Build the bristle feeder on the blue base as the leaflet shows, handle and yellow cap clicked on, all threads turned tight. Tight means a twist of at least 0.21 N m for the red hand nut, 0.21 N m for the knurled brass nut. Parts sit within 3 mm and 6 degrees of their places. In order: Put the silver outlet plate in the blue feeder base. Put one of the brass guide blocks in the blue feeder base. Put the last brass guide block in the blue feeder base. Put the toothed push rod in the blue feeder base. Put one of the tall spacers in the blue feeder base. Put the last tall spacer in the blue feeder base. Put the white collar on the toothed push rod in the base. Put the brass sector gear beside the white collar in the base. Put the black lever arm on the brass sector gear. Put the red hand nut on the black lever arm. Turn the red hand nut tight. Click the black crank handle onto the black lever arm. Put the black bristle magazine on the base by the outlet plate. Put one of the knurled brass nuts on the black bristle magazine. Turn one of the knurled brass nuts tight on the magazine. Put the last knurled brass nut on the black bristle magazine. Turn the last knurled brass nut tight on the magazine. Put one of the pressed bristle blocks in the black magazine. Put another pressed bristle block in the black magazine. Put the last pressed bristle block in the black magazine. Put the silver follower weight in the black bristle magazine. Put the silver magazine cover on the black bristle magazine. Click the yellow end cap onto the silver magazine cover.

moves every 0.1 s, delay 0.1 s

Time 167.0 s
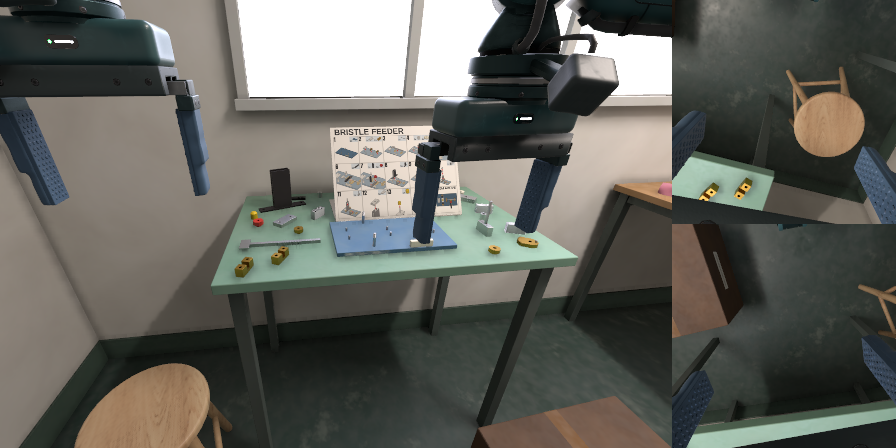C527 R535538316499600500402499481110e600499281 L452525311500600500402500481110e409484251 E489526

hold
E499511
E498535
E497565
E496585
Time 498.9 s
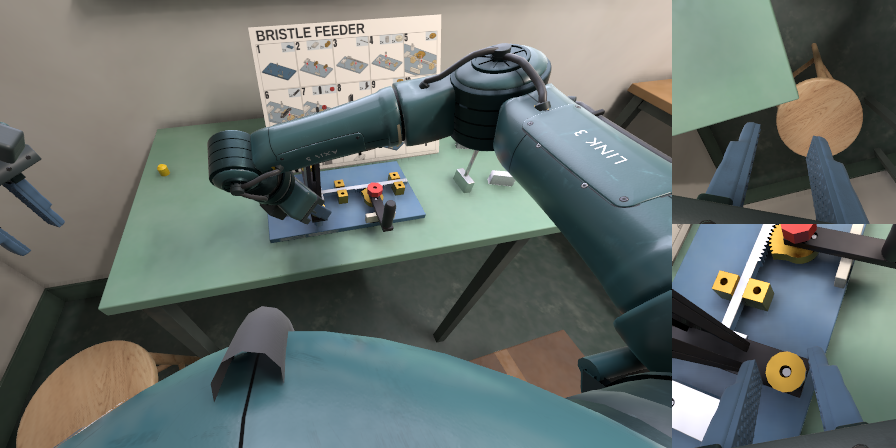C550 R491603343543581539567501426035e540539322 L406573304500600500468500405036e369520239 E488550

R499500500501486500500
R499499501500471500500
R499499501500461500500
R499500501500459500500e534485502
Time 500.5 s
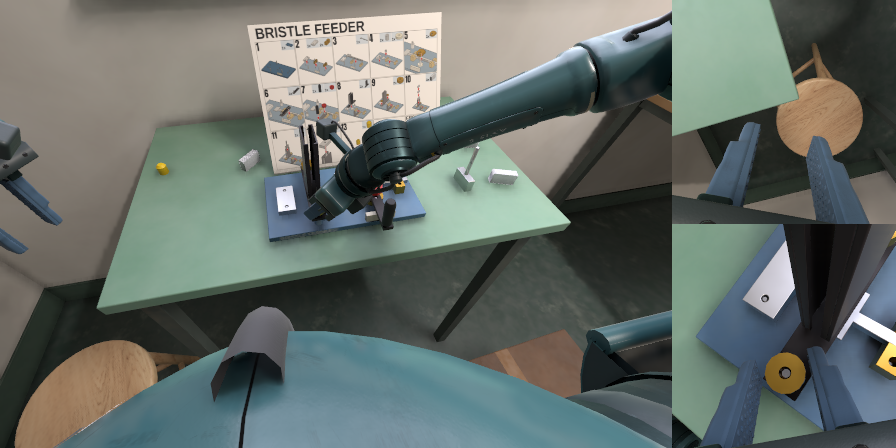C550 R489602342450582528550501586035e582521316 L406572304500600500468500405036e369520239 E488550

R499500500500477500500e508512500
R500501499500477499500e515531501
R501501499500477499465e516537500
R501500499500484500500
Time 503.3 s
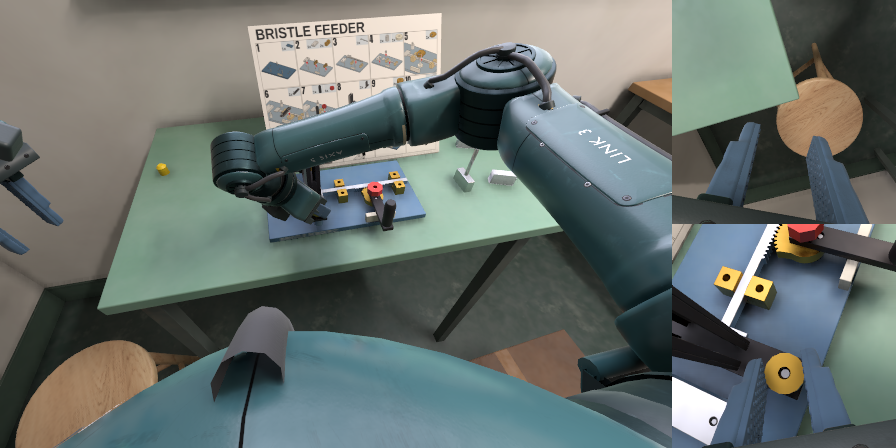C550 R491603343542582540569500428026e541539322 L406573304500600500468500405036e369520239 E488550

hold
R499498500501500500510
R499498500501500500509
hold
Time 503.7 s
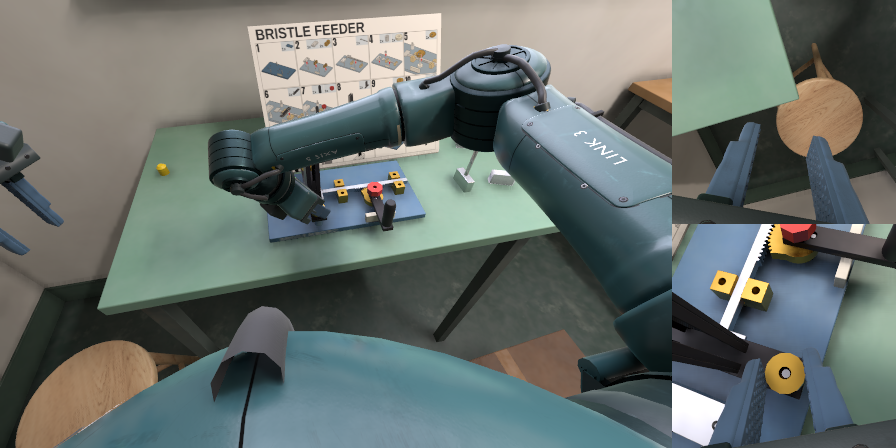C550 R491602343542581540567501426032e541539322 L406573304500600500468500405036e369520239 E488550

R500500501500489500500
R499500501500473500500
R499500501500462500500e528485503
R499500501499459500500
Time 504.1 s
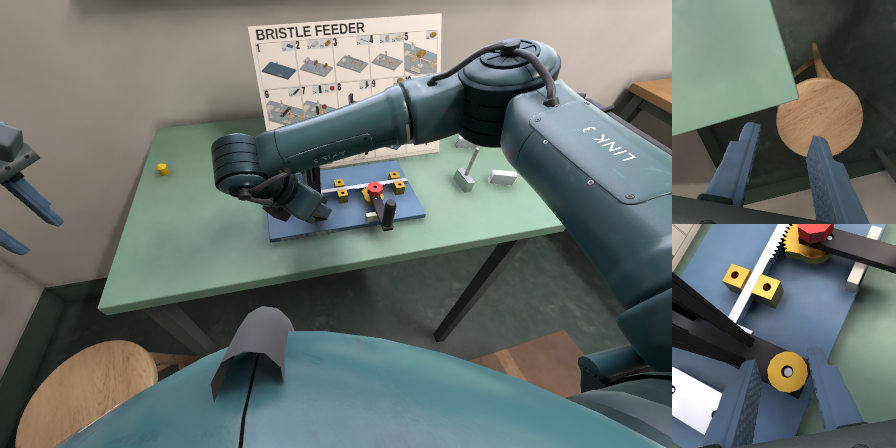C550 R490602343535581547579501439035e544537323 L406573304500600500468500405036e369520239 E488550

R498500501499459500500
R498500500500459500500
R498500500500459500500e539489496
R498500500500459500500
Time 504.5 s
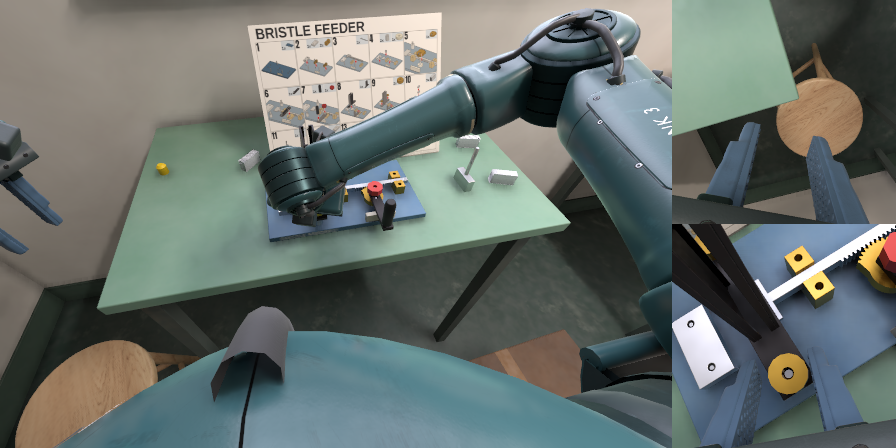C550 R490602343503581558600501493035e558531323 L406573304500600500468500405036e369520239 E488550

R499500499500459499500
R499501499500459499500e539492490
R498501499499459500500
R498501498499460500500
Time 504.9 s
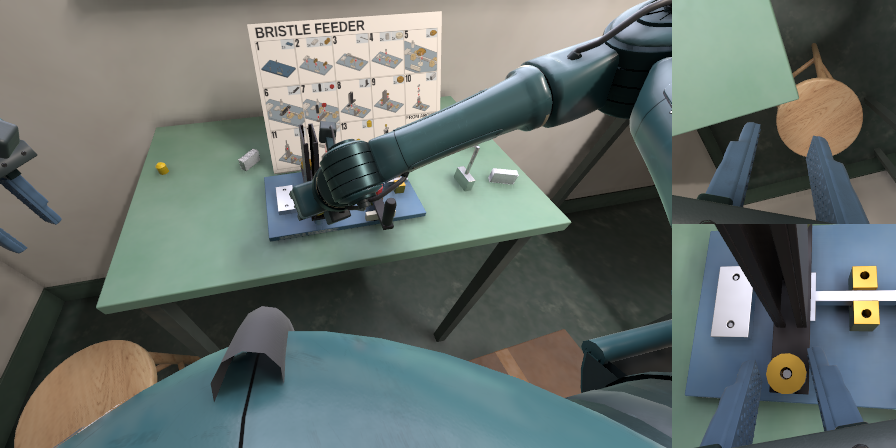C550 R489602343470581550586500550035e575527320 L406572304500600500468500405036e369520239 E488550

R499500498500464500500e515486492
R499500498500470500500
R499500499499474500500e497476496
R499501499499476499500e496486498
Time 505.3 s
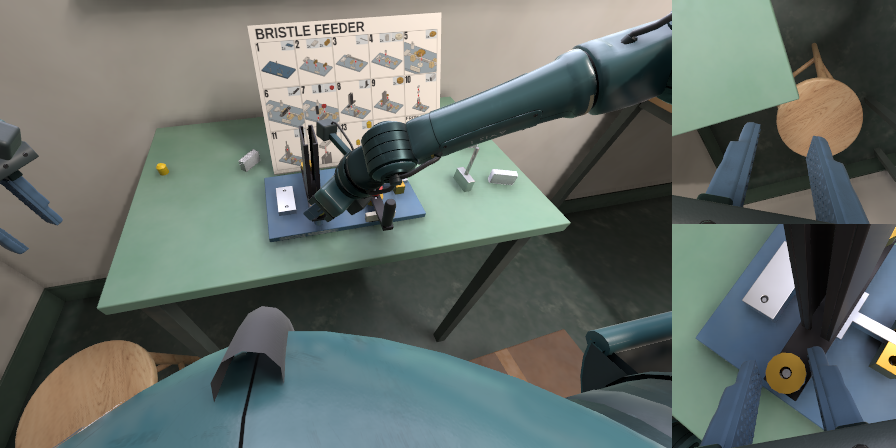C550 R489602343450581529551501586035e583522316 L406573304500600500468500405036e369520239 E488550

R499499500501477500500e506507499
R500500499500477500500e516529500
R501501499500477500465e517539500
R500500499500482500500
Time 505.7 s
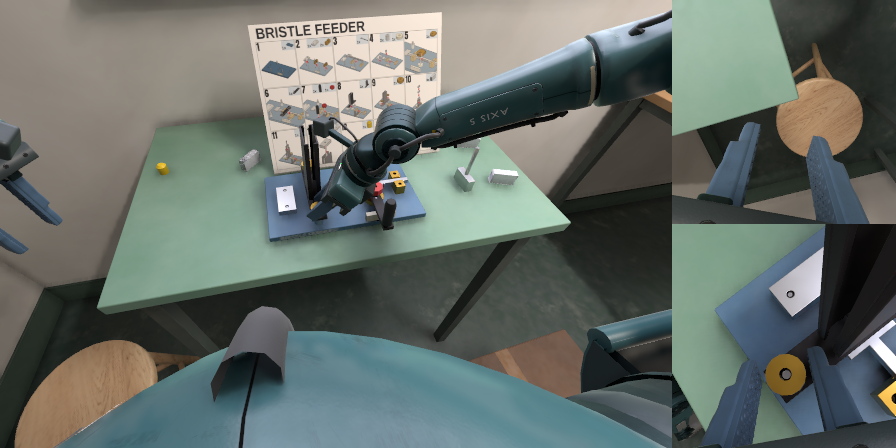C550 R488602343443581511521501598035e584524316 L406572304500600500468500405036e369520239 E488550

R500500499
hold
hold
R499500500500506500500
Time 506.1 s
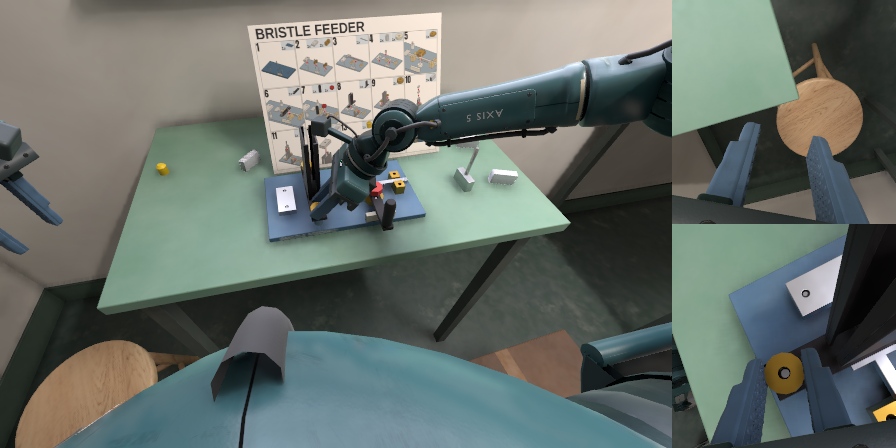C550 R488602342442581502505501600026e587531316 L406573304500600500468500405036e369520239 E488550

R499500500500516500500e493478500
R500500501500523500500e492478500
R500500500500526500500e497493500
R500500501500528500500e502511501
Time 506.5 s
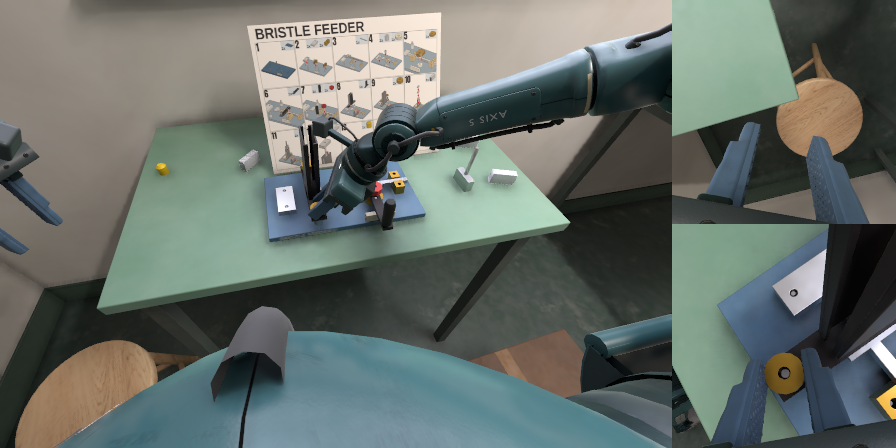C550 R488602343444581513524501597026e585525316 L406573304500600500468500405036e369520239 E488550

R500499501500529501500
R500499501500532501500
R500498501500537501500
R501498501500540501500e474511510
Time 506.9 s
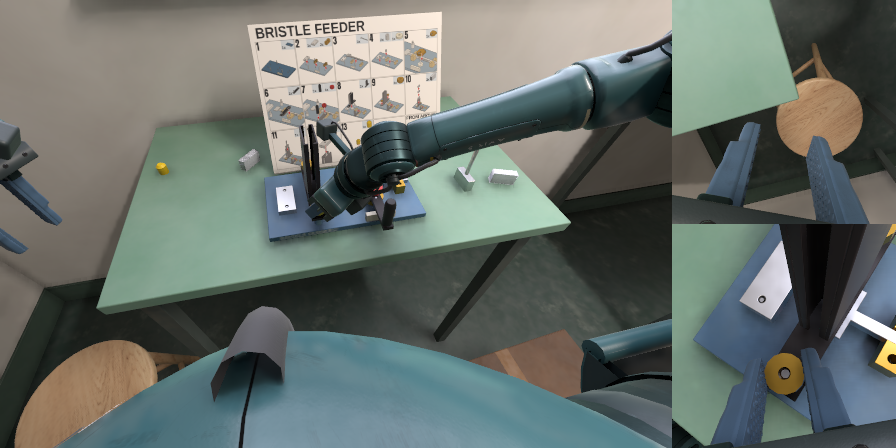C550 R489602343454582535562501579026e584530317 L406572304500600500468500405036e369520239 E488550

R501498501500541501500
R501498501501541501500
R501498501501541501500e459508510
R501498501501541501500
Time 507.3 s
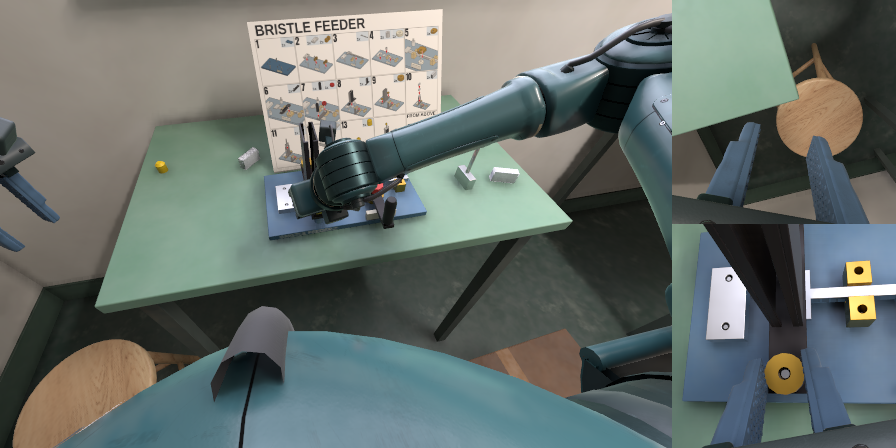C550 R490601343481582554595500532026e572533321 L406571304500600500468500405036e369519239 E488550

R501498500500541501500
R501498500501541501500e461510502
R501498500501541501500
R501498499501541501500e464506498
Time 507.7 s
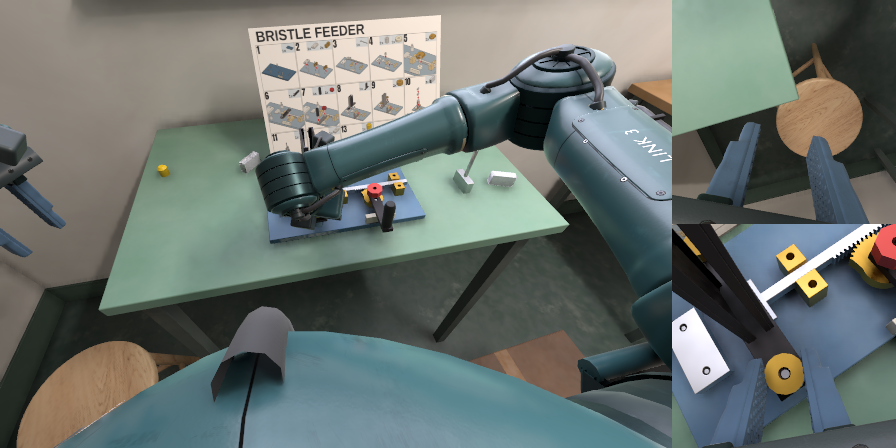C550 R490603343515582556597500474026e555539323 L406574304500600500468500405036e369520239 E488550

R501498499501541501510e465492497
R500498499501531501509e472485496 Le500499499
R500499499501515500500
hold
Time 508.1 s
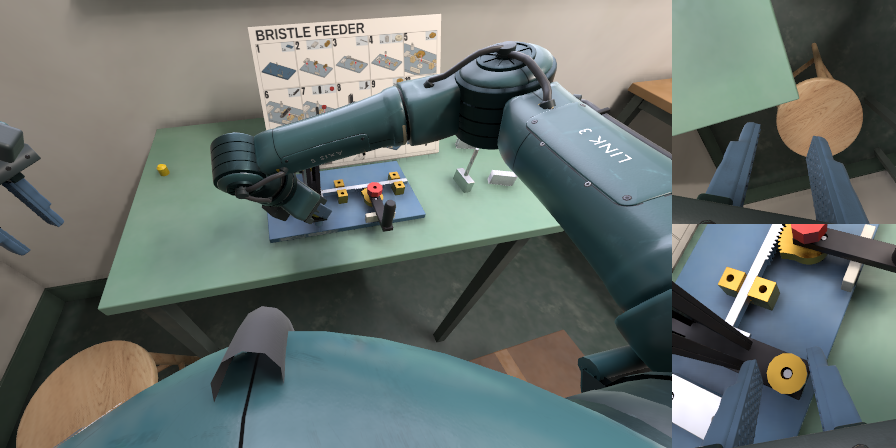C550 R491602343541581541570501428035e541537322 L406573304500600500468500405036e369520239 E488550

hold
R499500500499490500500
R499500501499474500500
R499499502500462500500
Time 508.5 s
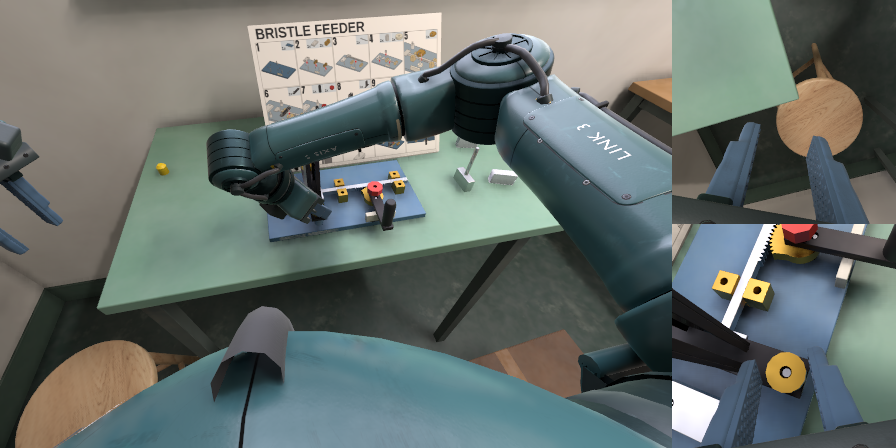C550 R491602343541581542570501429035e541536322 L406573304500600500468500405036e369519239 E488550

R499499501500459500500
R498500500500459500500
R497500500500459500500e537488499
R498500500499459500500
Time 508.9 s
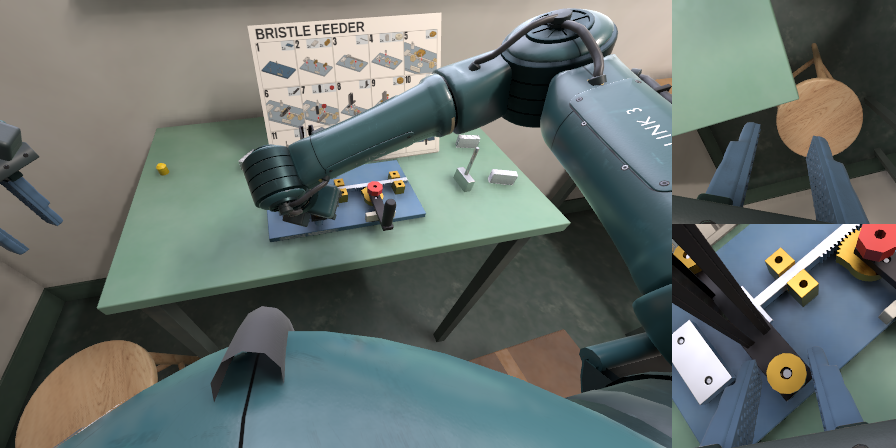C550 R490602343512581557597501477035e553531323 L406573304500600500468500405036e369520239 E488550

R498500500499460500500
R498501500500460500500e540492492
R498501499500459500500
R499500499500459499500
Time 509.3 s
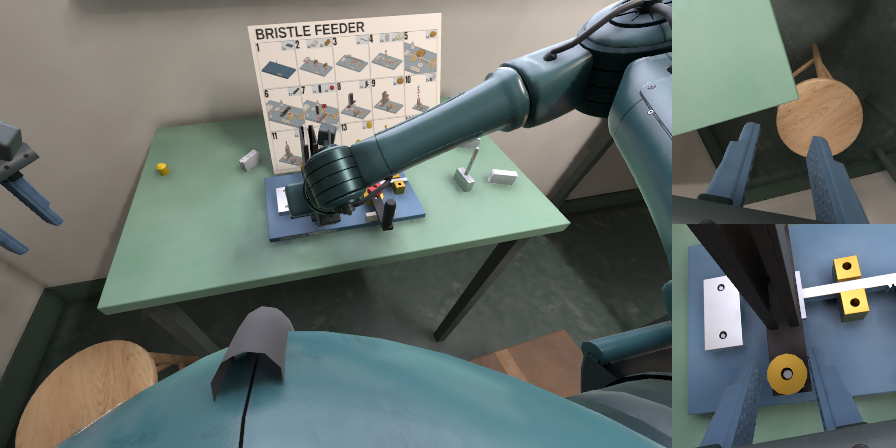C550 R489602343479581554594501535035e570527321 L406572304500600500468500405036e369519239 E488550

R499500498499459499500e529486489
R499501498499463500500
R498500498500470500500e506480494
R499500499500475500500e495477496
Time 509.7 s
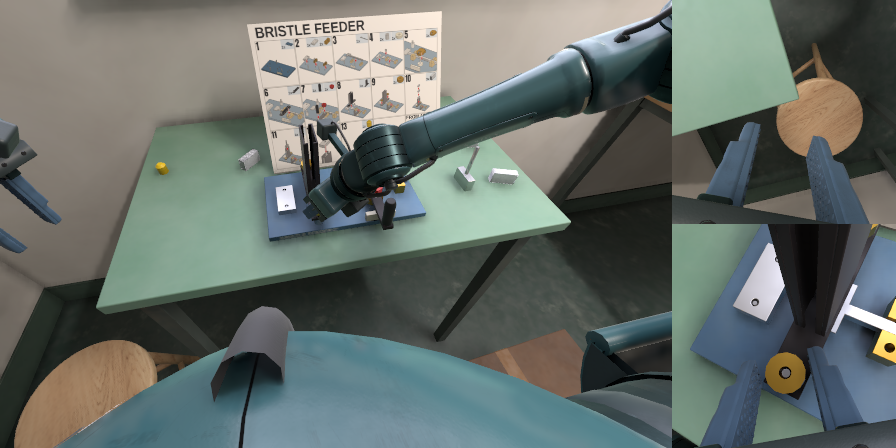C550 R489602343454582534560501580035e581522317 L406572304500600500468500405036e369519239 E488550

R499500499500477500500
R499500500500478500500e504501499
R499500499500478500500e515524501
R500501499499478500500e520539501
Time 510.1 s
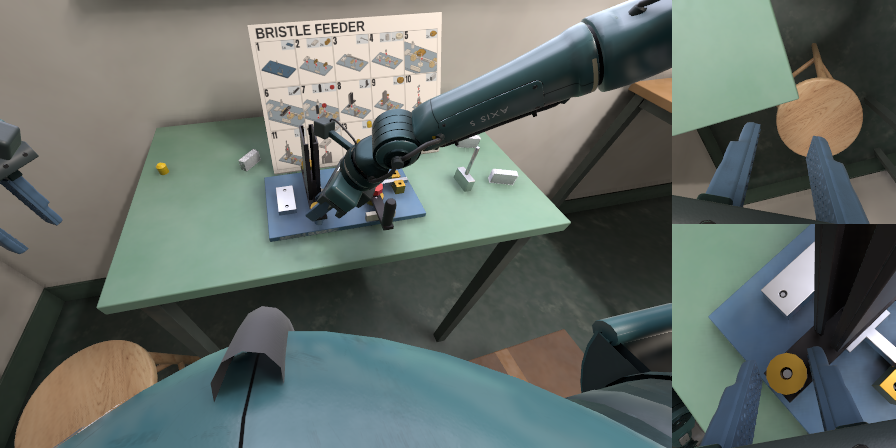C550 R488602343445581517531501595035e581517316 L406572304500600500468500405036e369519239 E488550

R501501498500480500465e516537500
R501500499500488500500
hold
R500500499500499500500
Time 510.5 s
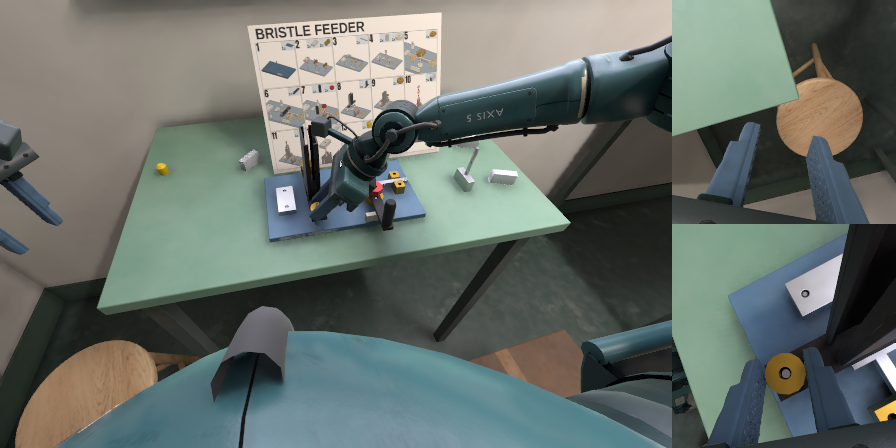C550 R488602342442581502506501600028e586530316 L406573304500600500468500405036e369519239 E488550

R499500499500502500500
R499500500500511500500e494482500
R500500500500520500500
R500500500500524500500e491480500
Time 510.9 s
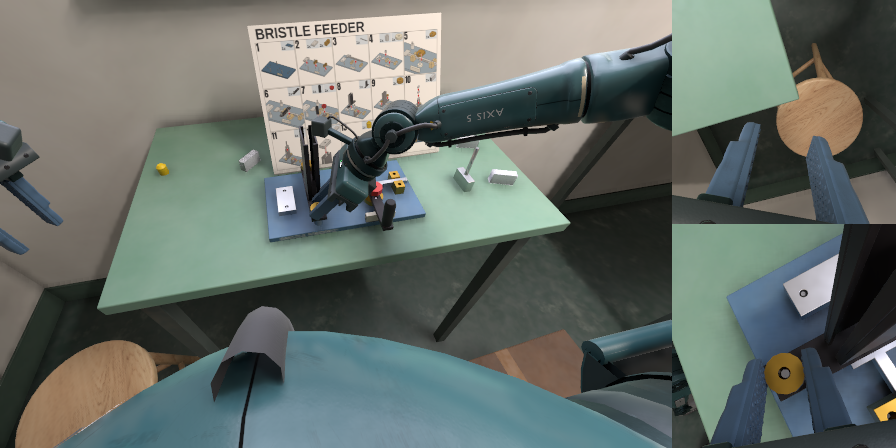C550 R488602342442581506511501599027e586528316 L406573304500600500468500405036e369520239 E488550

R500500500500525500500e500499500
R500500500500527500500e502513502
R500499501500529500500
R500499501500533501500
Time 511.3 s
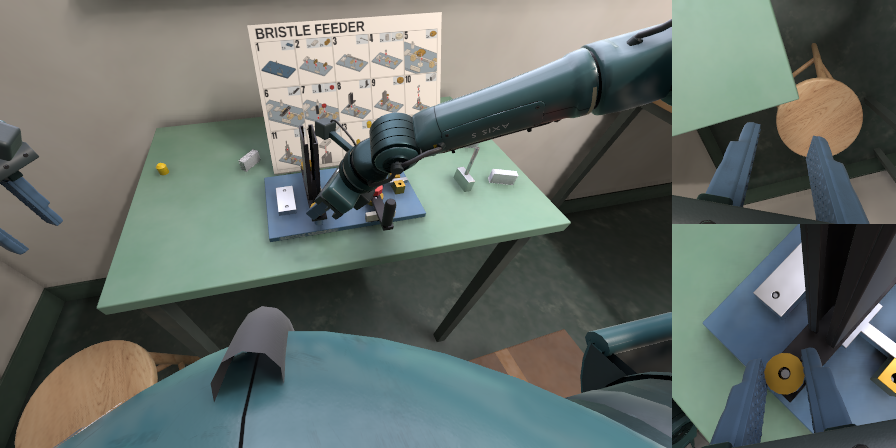C550 R489602343448582526546501589027e584525316 L406573304500600500468500405036e369519239 E488550

R500498501501538501500e481513509
R501498501501541501500
R501498501501541501500e464508511
R501498501500541501500
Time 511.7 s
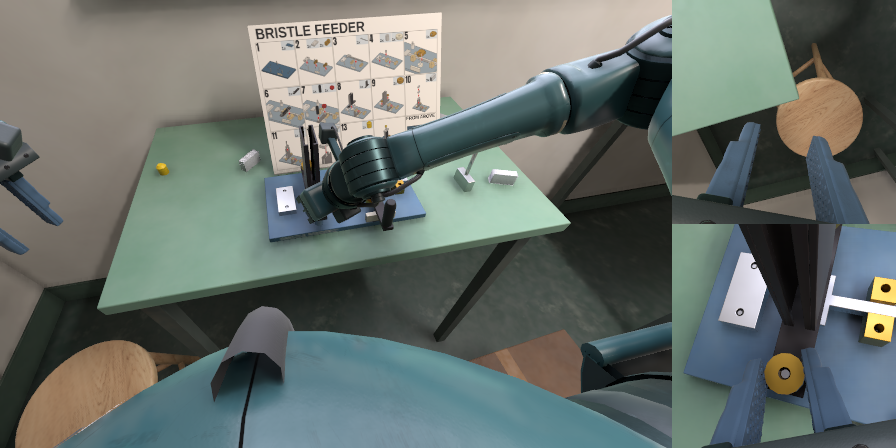C550 R489603343468582548584501555027e578531319 L406573304500600500468500405036e369520239 E488550

R501498501500541501500
R501498500501542501500e457508506
R501498500501542501500
R501498500501541501500
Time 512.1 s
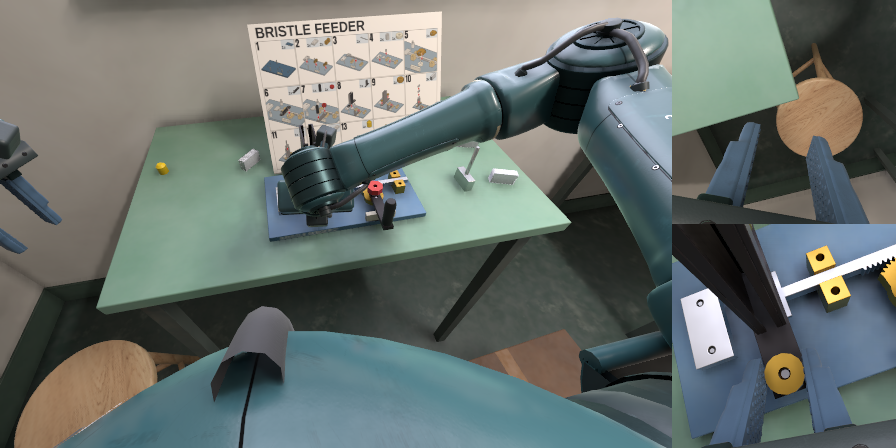C550 R490602343500582558600500499027e561534323 L406572304500600500468500405036e369519239 E488550

R501498500501541501500
R501498499501541501500e465507498
R501498499501539500500e468499497
R500498499501526500500
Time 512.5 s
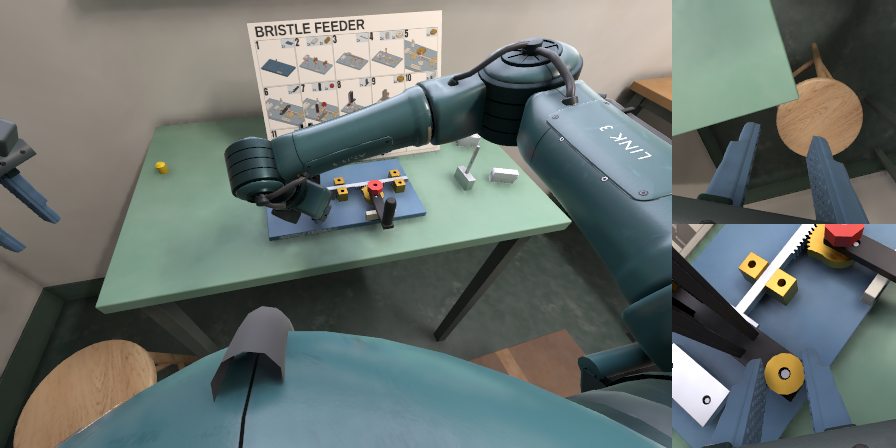C550 R491602343532582548583500444027e546538323 L406572304500600500468500405036e369519239 E488550

R499498500501511500500
R499498500
hold
R499498500501500501510
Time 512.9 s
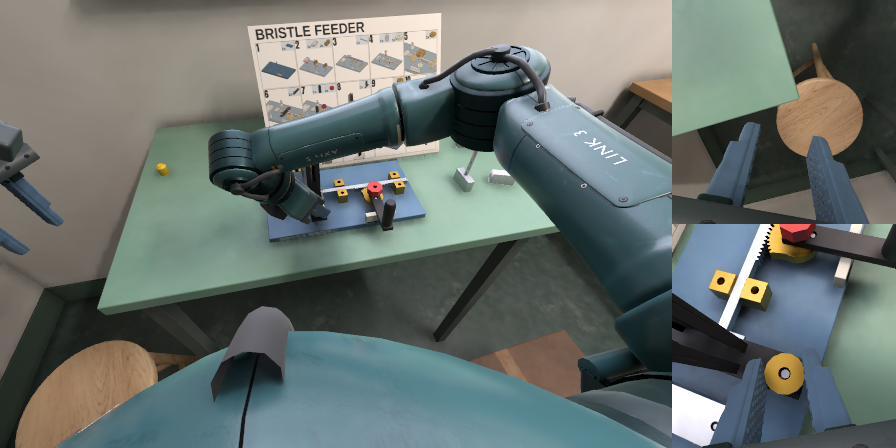C550 R491603343543582539567500426027e540539322 L406573304500600500468500405036e369520239 E488550

R499498500501500501508
hold
hold
R500501500500498500500
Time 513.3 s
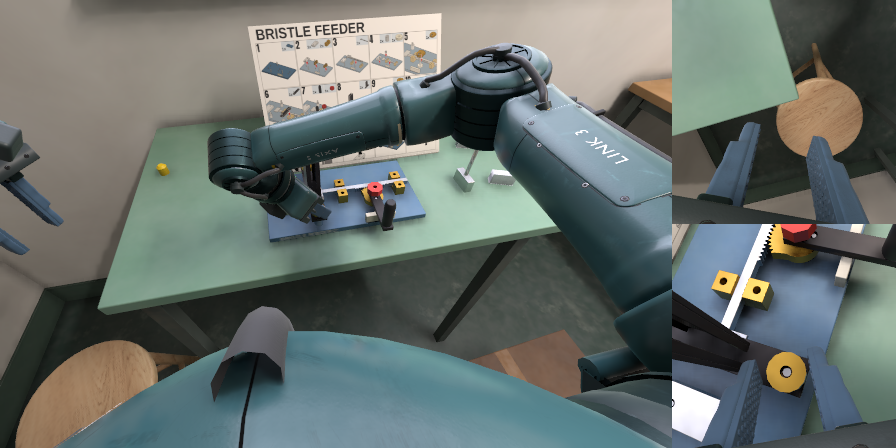C550 R491602343542582540567501426035e541538322 L406573304500600500468500405036e369520239 E488550

R500500501500485500500
R499500501500470499500
R499500501500462499500e528485503
R498500501500459500500 Le500502500
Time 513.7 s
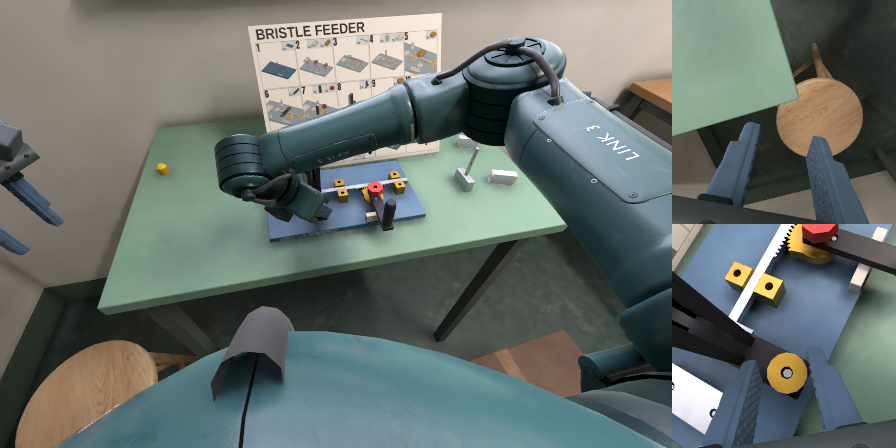C550 R490602343533581548581501442035e545537323 L406573304500600500468500405036e369520239 E488550

R498500501500459500500e535486500
R498501500500459500500
R498499500500460500500
R499500499499460500500
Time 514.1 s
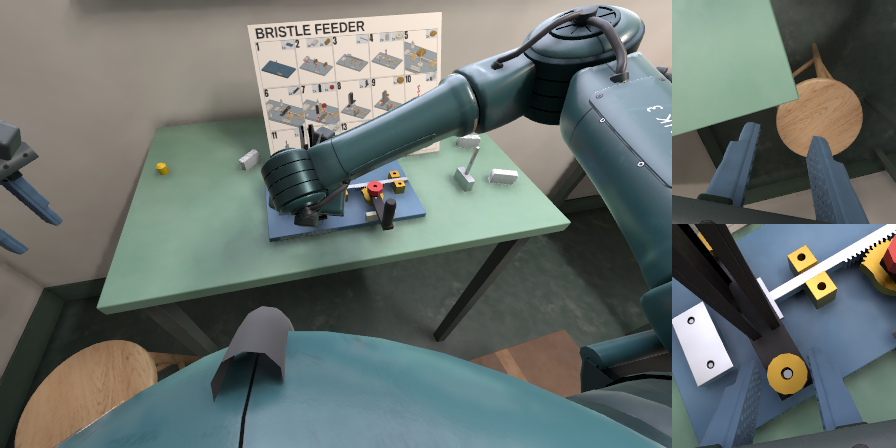C550 R490602343501581558600501497035e559531323 L406572304500600500468500405036e369520239 E488550

R498500499499459499500e541492492
R498500499500459499500
R498500499500459500500e532490489
R499502498499459500500
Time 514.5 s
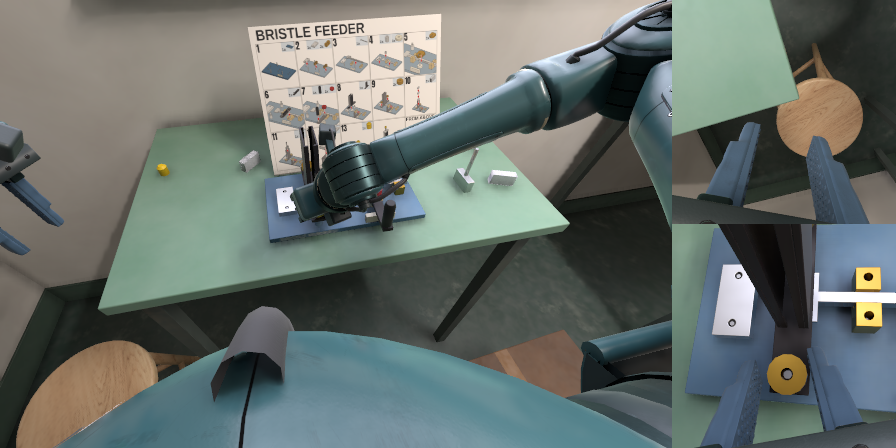C550 R489603343469582549585501552035e575529320 L406573304500600500468500405036e369520239 E488550

R499500499499465500500
R499500498500471500500e503477494
R499500498500474500500
R499500499500476500500e498489498
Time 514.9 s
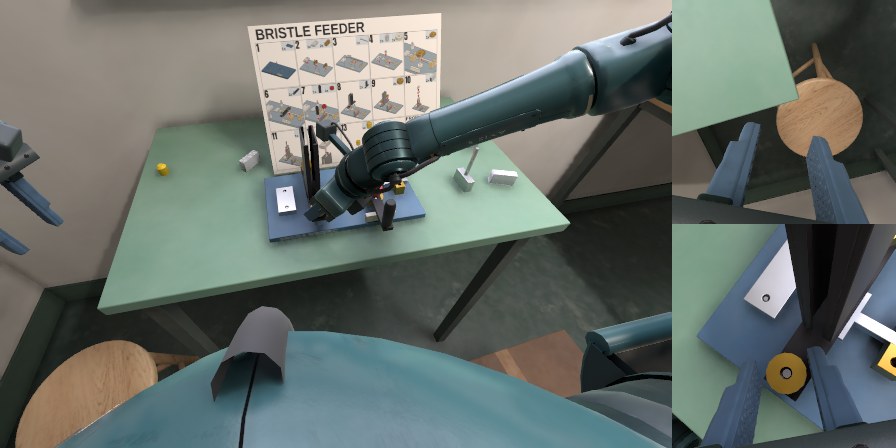C550 R489603342449582528550501587035e582522316 L406573304500600500468500405036e369520239 E488550

R499500500500477500500e509513500
R500501499500477500500e515533501
R501500499500478500465e515537500
R501500499500485500500
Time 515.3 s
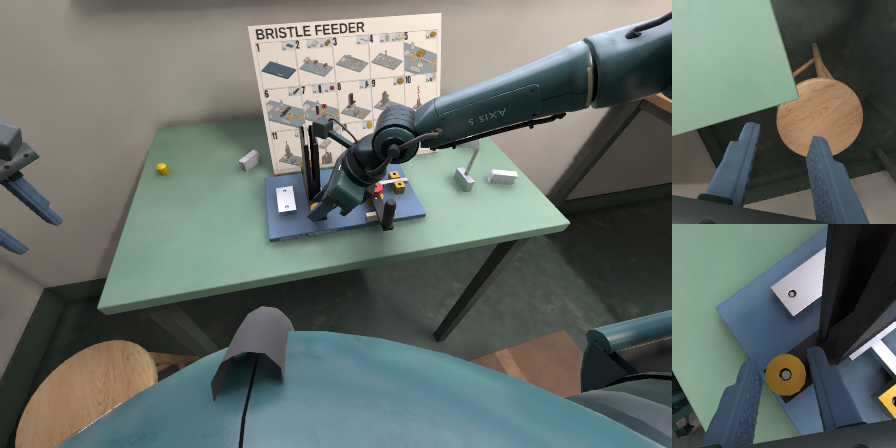C550 R488602342443581510519501598035e584525316 L406573304500600500468500405036e369520239 E488550

R500500499500493500500
hold
hold
R499500500500508500500
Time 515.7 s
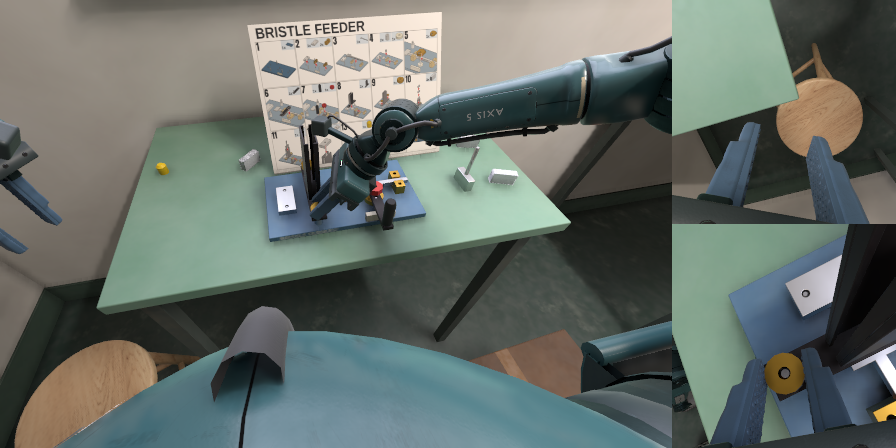C550 R488602342442581502505501600027e587530316 L406572304500600500468500405036e369520239 E488550

R500500500500518500500
R500500501500524500500e492479500
R500500500500526500500e498494500
R500500501500528500500e499511502
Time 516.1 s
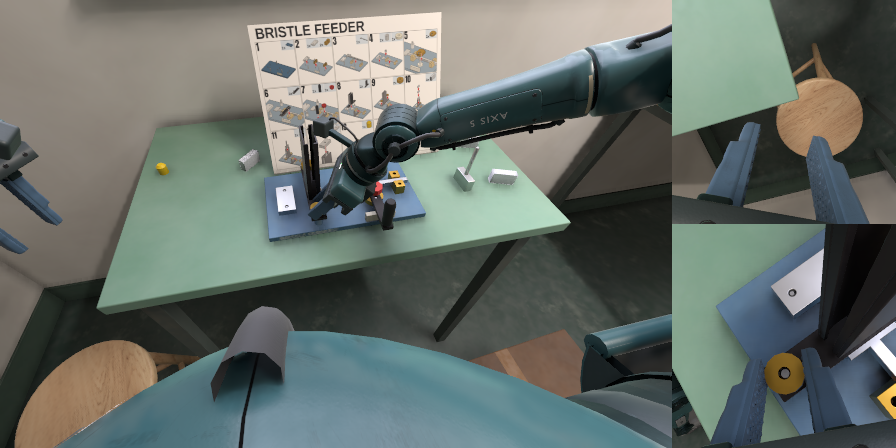C550 R488602343444581514526501597027e585525316 L406572304500600500468500405036e369520239 E488550

R500499501500529500500
R500499501500533500500
R501499501501538501500
R501498502501541501500e472511511
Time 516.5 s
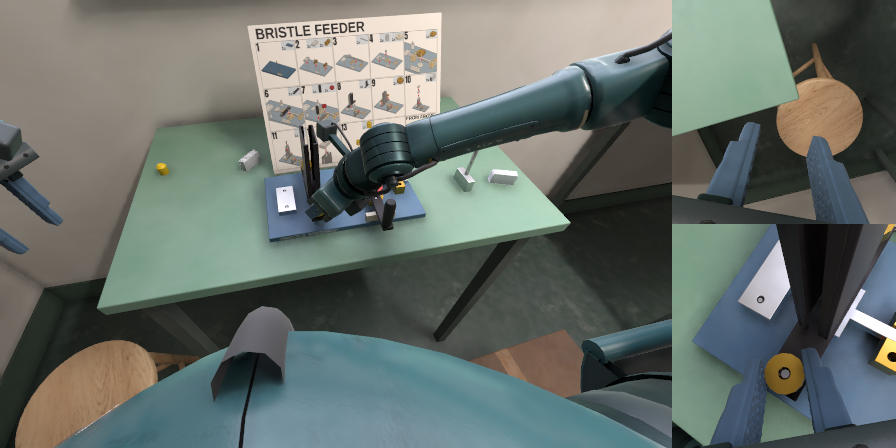C550 R489603343455582536563501577027e584530317 L406573304500600500468500405036e369520239 E488550

R501498501501541501500
R501498501500541501500e459507510
R501498501500541501500
R501498501500541501500
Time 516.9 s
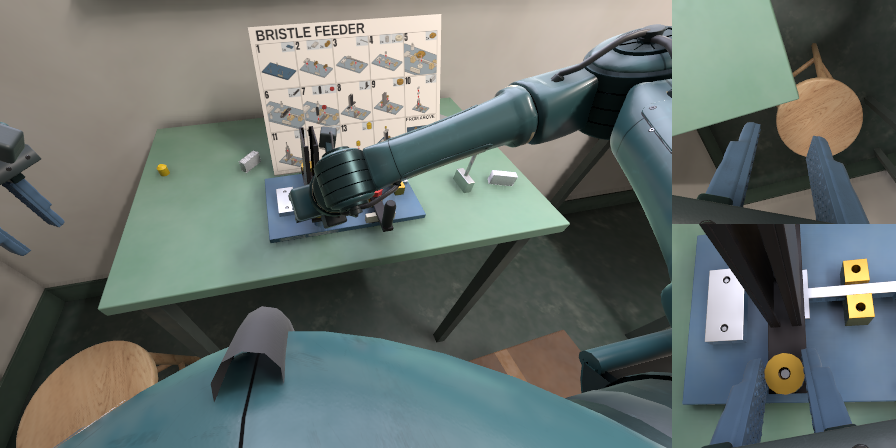C550 R489603343482582555595501530027e571534321 L406573304500600500468500405036e369520239 E488550

R501498500501542501500
R501498500501542501500e460508503
R501498500501541501500
R501498499501541501500e465503498
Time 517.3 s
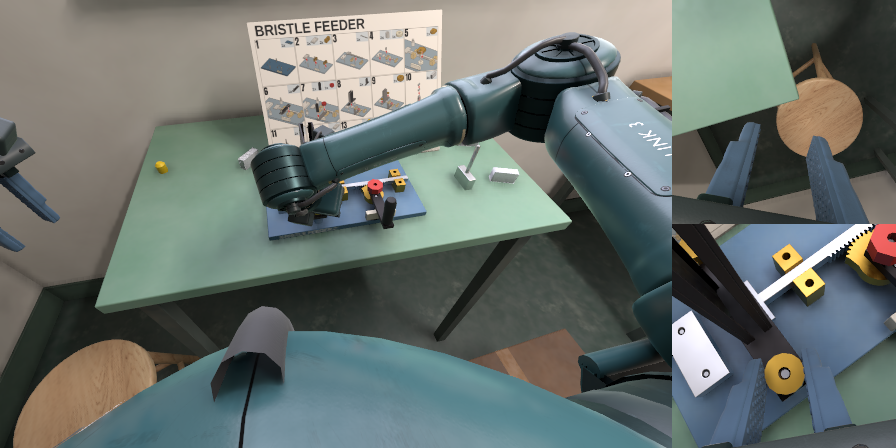C550 R490602343516582555596500471027e554537323 L406572304500600500468500405036e369519239 E488550

R501498499501540500510e466496497
R500498499501528500508
hold
hold
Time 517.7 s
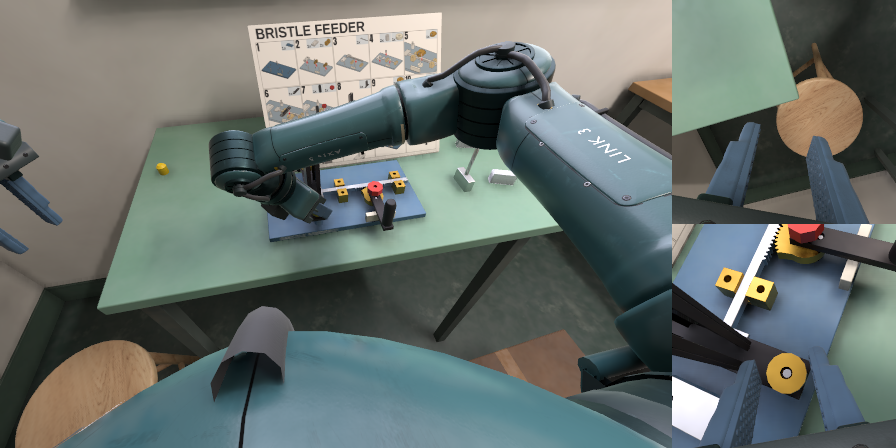C550 R491602343542581540569501427035e541538322 L406573304500600500468500405036e369520239 E488550

hold
R499500501500487500500
R499500501500471500500e521488503
R499500501500461500500
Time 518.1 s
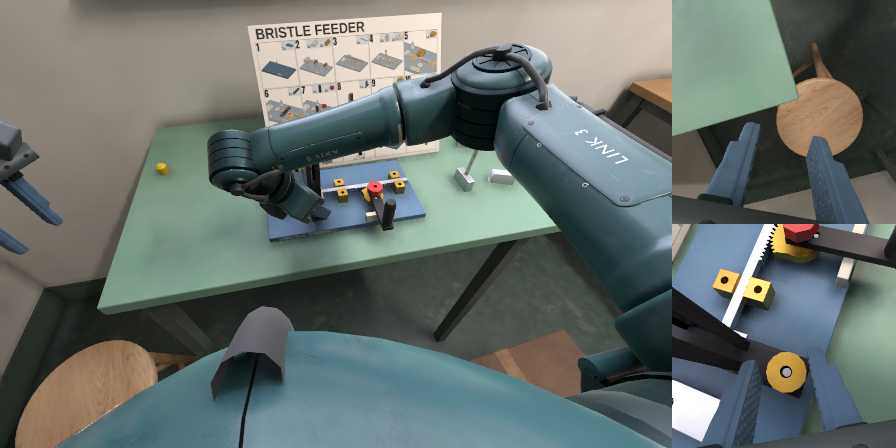C550 R490602343540581542572501430035e542538322 L406573304500600500468500405036e369520239 E488550

R498500501500459500500
R498501501499459500500
R498500500499459500500
R498499500500460500500e540488496
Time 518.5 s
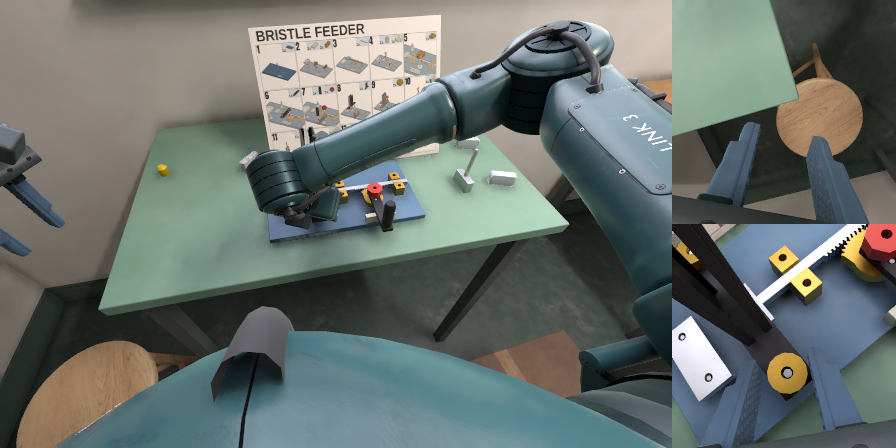C550 R490603343511581557598501480035e555534323 L406574304500600500468500405036e369520239 E488550

R498499500500460500500
R498500500500459500500
R499500499500459500500e539491490
R499501498500459499500
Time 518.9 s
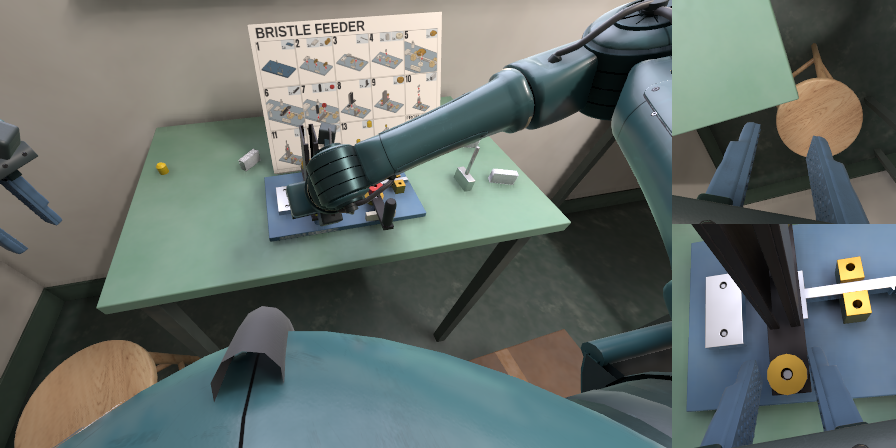C550 R489602343473581552589501545035e575528320 L406572304500600500468500405036e369519239 E488550

R498501498499459499500
R498502498499464500500e514486492
R498500499500470500500e503479494
R499500498500474500500
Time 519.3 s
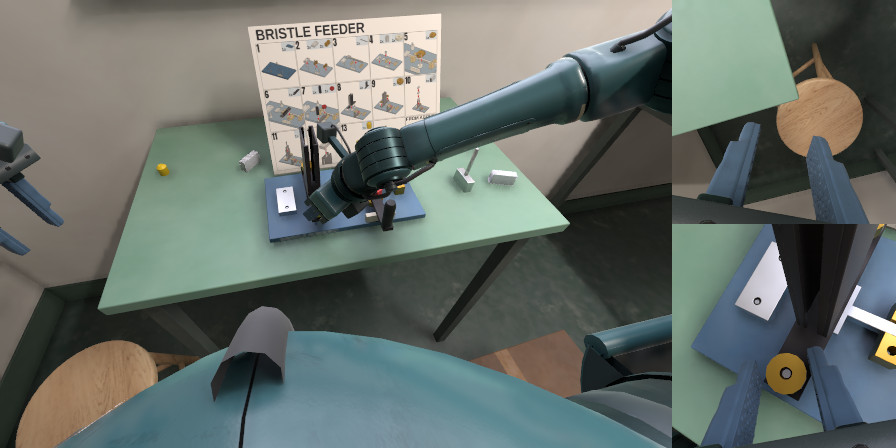C550 R489603343453582533558501581035e582524317 L406573304500600500468500405036e369520239 E488550

R499499499500476500500
R500500500500477500500e506509500
R500500499500477500500e514530501
R501501498499478500465e517538500
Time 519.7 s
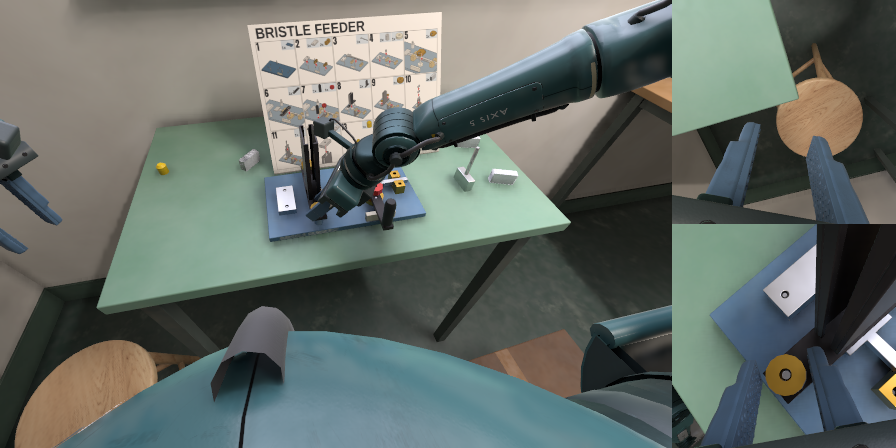C550 R488602343444581515527501596035e582520316 L406572304500600500468500405036e369520239 E488550

R501500499500484500500
R500500499500492500500
hold
hold
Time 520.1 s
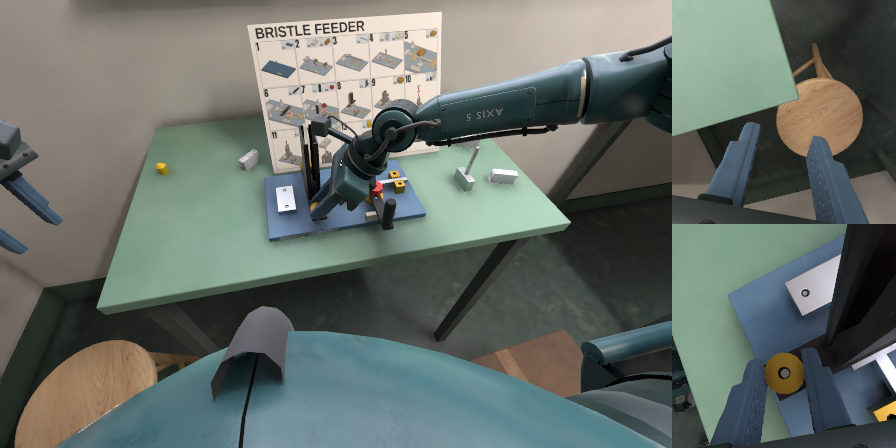C550 R488602342442581502505501600026e586530316 L406572304500600500468500405036e369520239 E488550

R499500500500507500500
R499500500501517500500
R500500501500524500500e492479500
R501500500500526500500e498494500
